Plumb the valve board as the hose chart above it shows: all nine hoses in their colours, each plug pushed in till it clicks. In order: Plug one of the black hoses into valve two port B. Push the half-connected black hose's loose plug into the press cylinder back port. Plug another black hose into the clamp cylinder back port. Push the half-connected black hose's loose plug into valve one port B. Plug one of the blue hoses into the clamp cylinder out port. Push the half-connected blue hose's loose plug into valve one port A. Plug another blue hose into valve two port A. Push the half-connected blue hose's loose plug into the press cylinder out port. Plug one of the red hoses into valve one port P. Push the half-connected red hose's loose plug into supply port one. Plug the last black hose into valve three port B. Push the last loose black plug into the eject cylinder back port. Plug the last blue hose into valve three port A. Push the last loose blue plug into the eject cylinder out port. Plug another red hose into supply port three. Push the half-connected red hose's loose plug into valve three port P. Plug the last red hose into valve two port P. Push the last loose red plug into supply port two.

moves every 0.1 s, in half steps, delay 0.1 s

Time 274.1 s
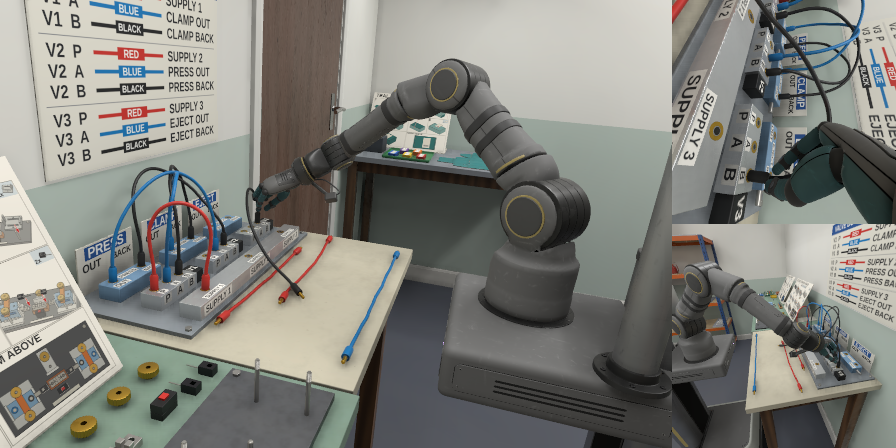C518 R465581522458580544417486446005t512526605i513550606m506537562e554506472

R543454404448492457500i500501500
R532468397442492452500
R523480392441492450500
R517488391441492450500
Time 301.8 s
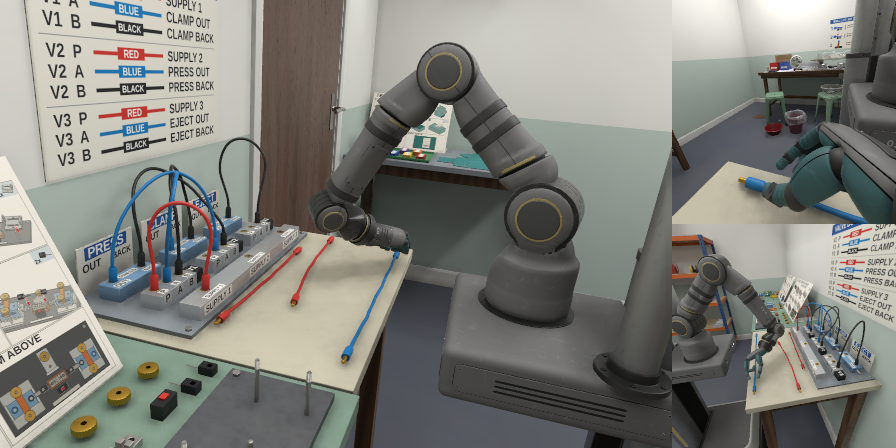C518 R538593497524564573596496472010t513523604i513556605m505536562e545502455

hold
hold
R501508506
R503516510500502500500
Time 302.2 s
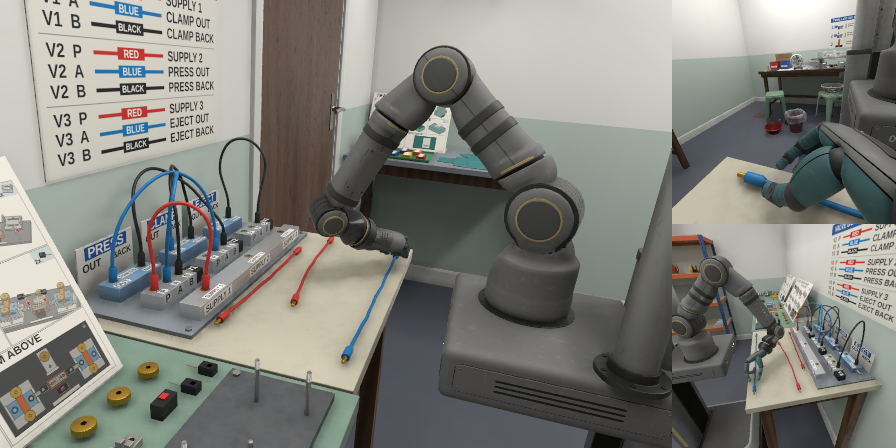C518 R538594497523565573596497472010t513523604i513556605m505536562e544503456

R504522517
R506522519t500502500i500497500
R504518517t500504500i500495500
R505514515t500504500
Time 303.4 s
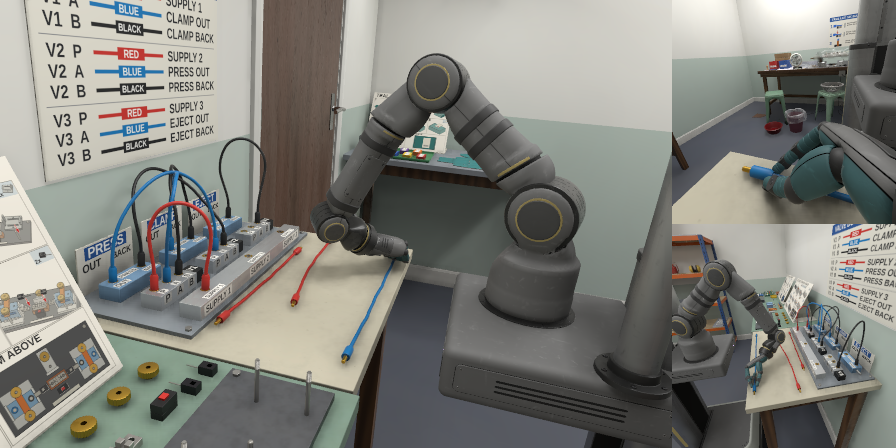C518 R539598500524564573596497471000t515529605i514547606m505536562e542506458

R498454502498504504500t498508498m500500498
R496416498497510510500m500500498
R489388491494522524500m500500498
R479382484488536537500t499508497m500500498
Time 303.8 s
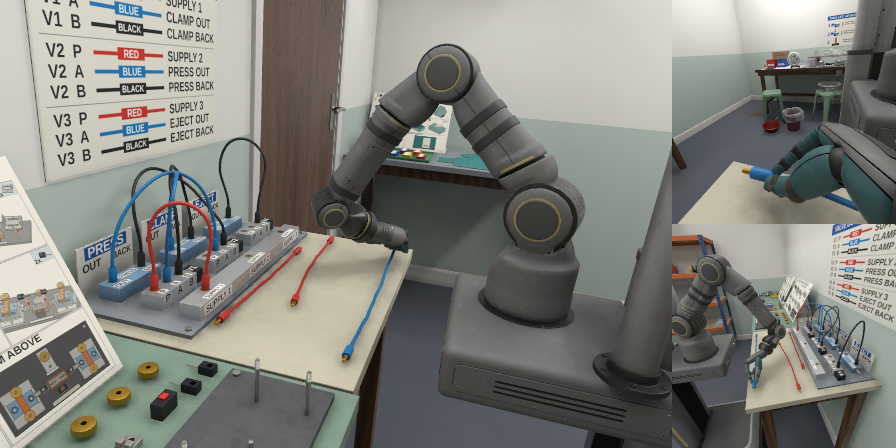C518 R539591500524566571595499468000t514530605i513546606m505536559e546502457

R466396481485546547500m500500498
R456418480483552551500
R443442482483554555500
R435458486483556555500
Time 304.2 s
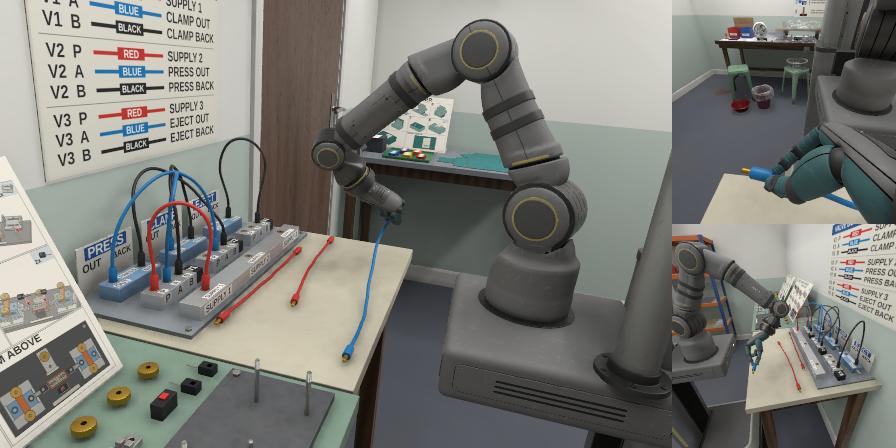C518 R534575496523577560582519445000t514530605i513546606m505536557e557493452

R425470489482556557500
R419476490482556557500m500500501
R412482496482556557500
R406488499482556557500
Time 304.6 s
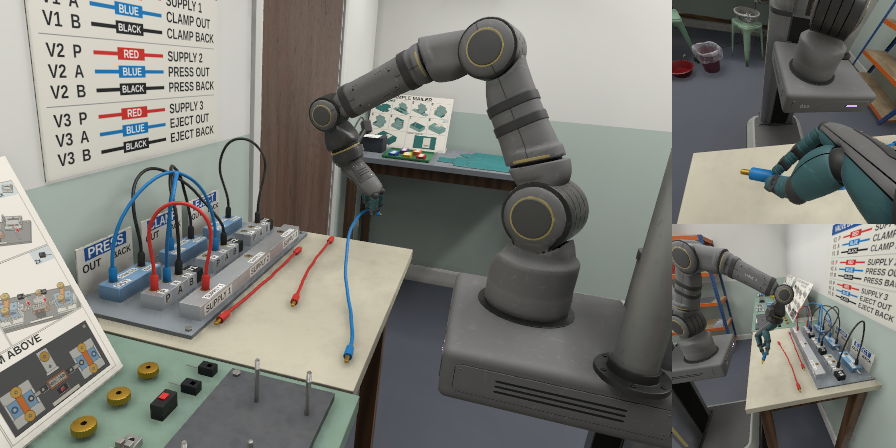C518 R522570494513587547553534422000t514530604i513546606m505536558e560492453

R401492505482556557500
R397496510482556557500
R394498516482556557500
R391500524482556559500
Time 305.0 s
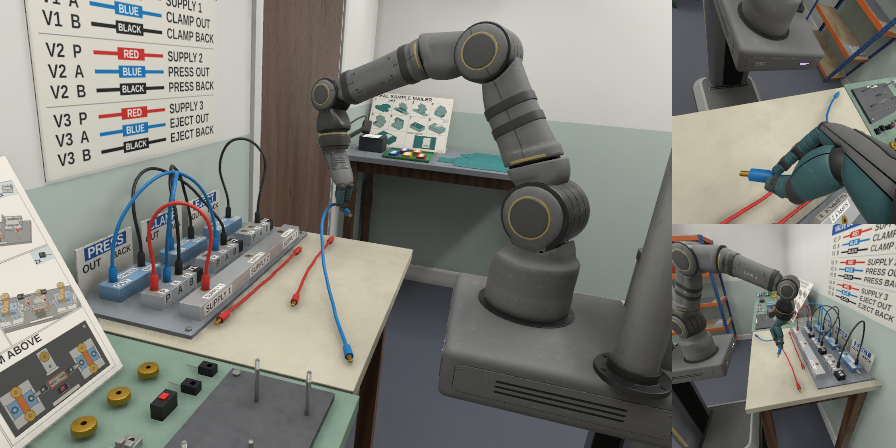C518 R506569494498593537515536408000t513530604i514546606m505536558e560493456

R391502530482556559500
R390504536482556559500
R391506542482556557500
R395506548482556557500
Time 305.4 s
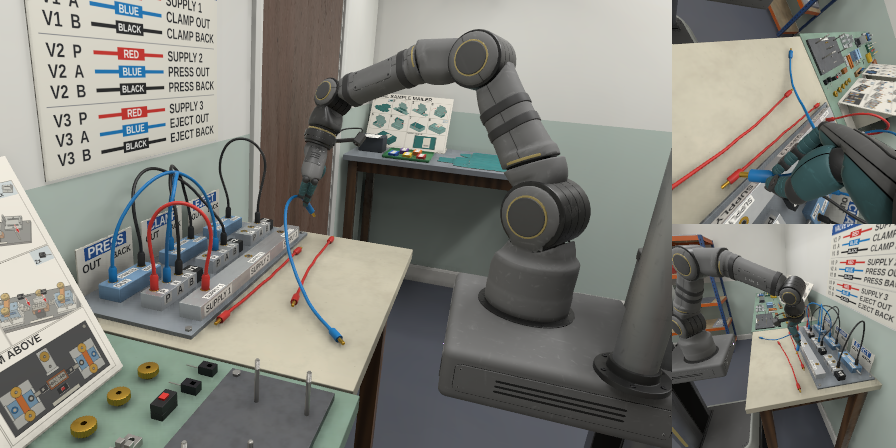C518 R487569498479593531476526407000t513530604i514546606m505536558e559496461

R398508554482556557500
R402510561484556559500
R405516565484556559500
R417520568485554555500
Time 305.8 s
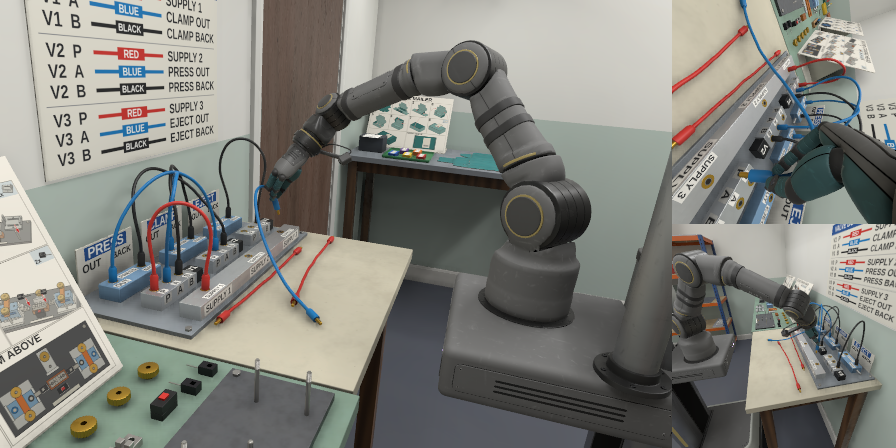C518 R470570507461586532444505417000t513530604i514546606m505536558e558500467

R440530555488542541500
R466538535
R486532517
hold
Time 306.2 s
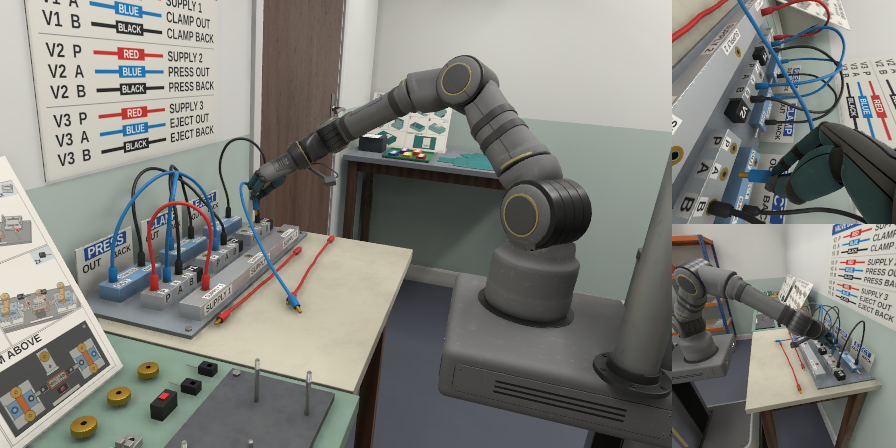C518 R461574515450579537429487431000t513530604i514546606m505536558e558506475

hold
Rm500500499
R500502500m500501498
hold
R498508500
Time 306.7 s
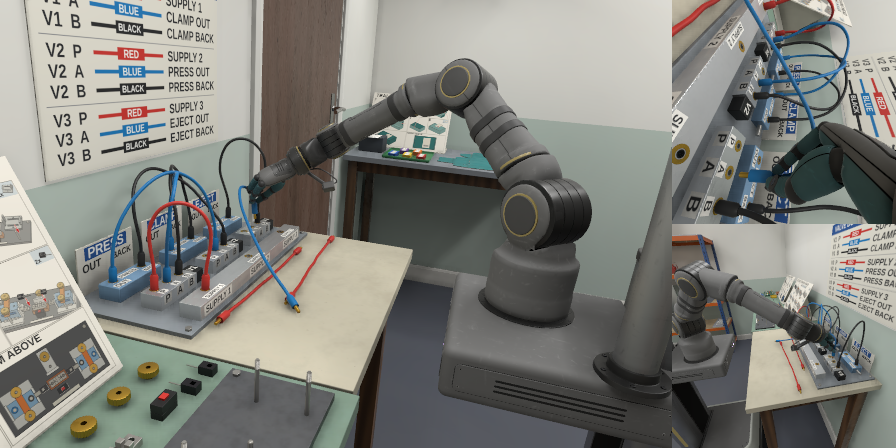C518 R461576516450578537428486432000t513530604i514546606m505537557e558507476

R496518500
R494524499
R492524499
R492518499
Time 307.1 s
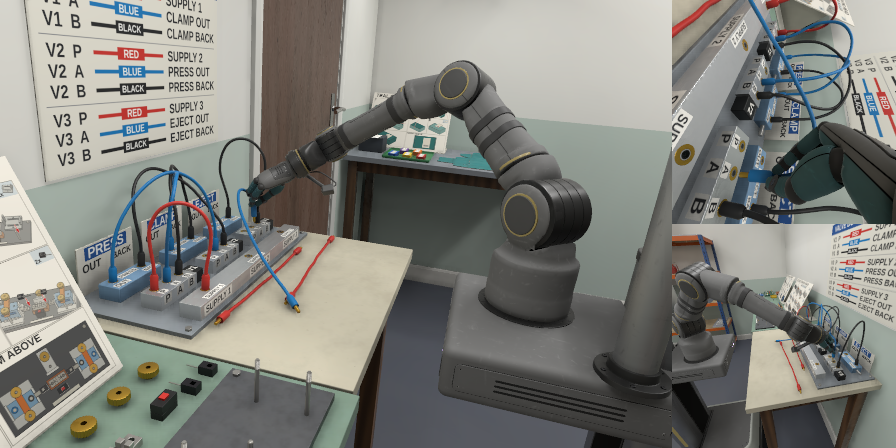C518 R460578516450578537428486432000t513530604i514546606m505537556e558509477

R490512501
R490510501
R490508501
R492508501
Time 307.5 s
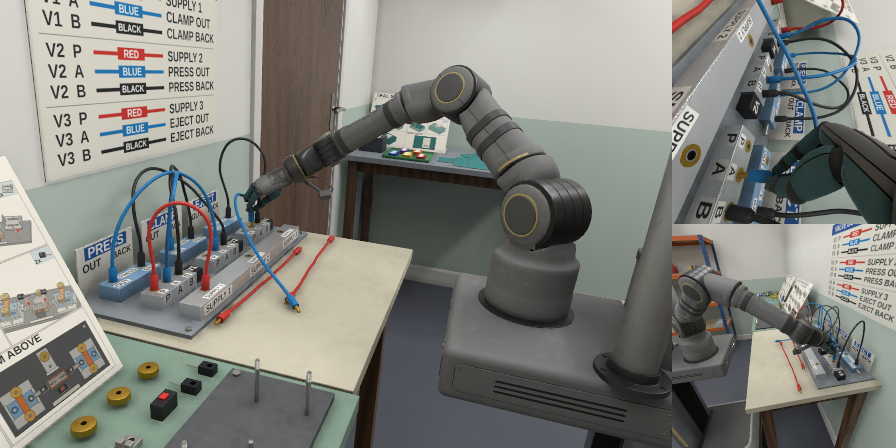C518 R459581516450578537428486432000t513530604i514546606m505537556e557511478

R498506500
R500506500
hold
hold
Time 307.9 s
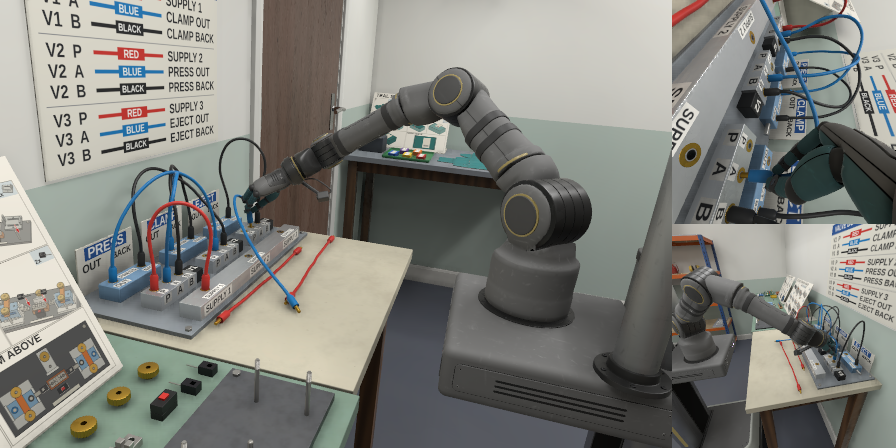C518 R458581516450578537428486432000t513530604i514546606m505537556e556511478

hold
R504508502498500504500
R508514503497500508500m500499501
R510518503497500508500
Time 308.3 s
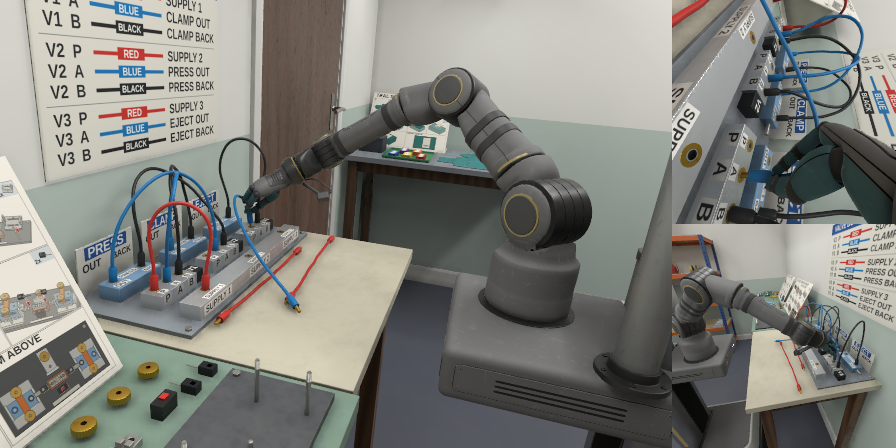C518 R458582516450578537428486432000t513530604i513546606m505537556e556512479

R508520505
R506520503m500500501
R504524502
R504526502
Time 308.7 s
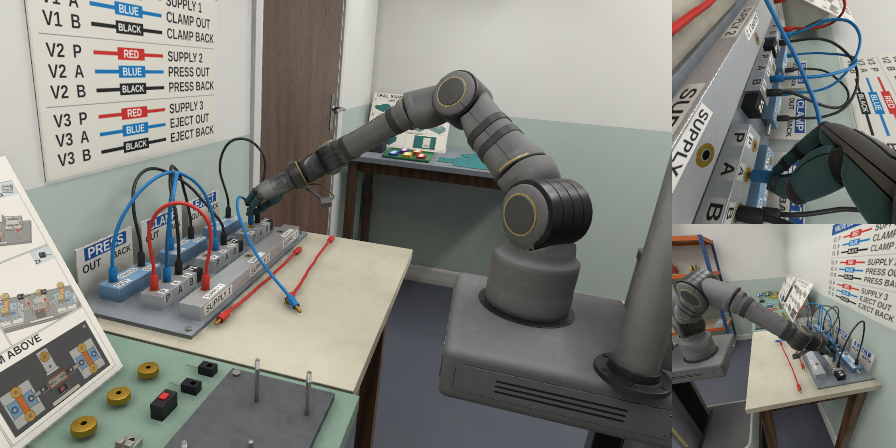C518 R459583516447576536429482432000t511531604i513547606m505536557e558513481

R502526504
R502524504
hold
hold
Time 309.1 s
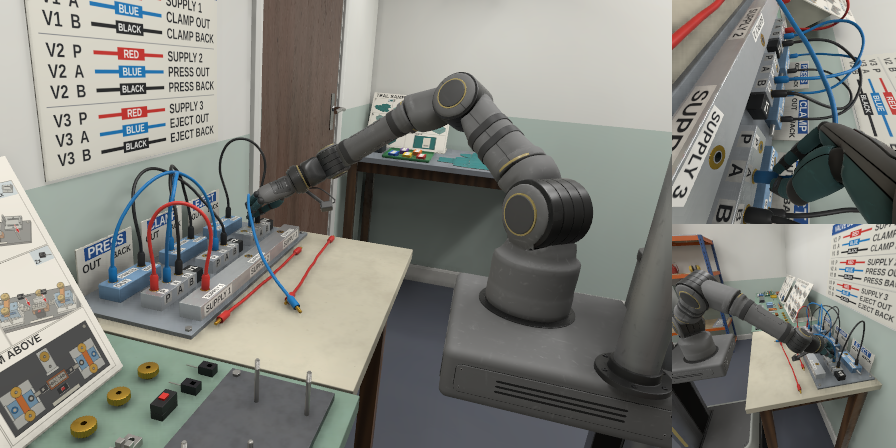C518 R460585516446576536429482432000t508532603i513548606m505537558e559514482

hold
hold
hold
hold
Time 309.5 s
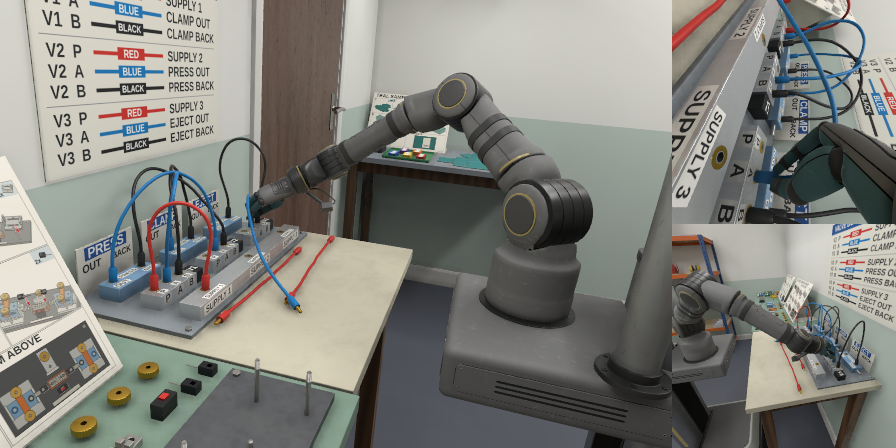C518 R460585516446576536429482432000t508532603i513549606m505537558e559514482

hold
hold
hold
hold
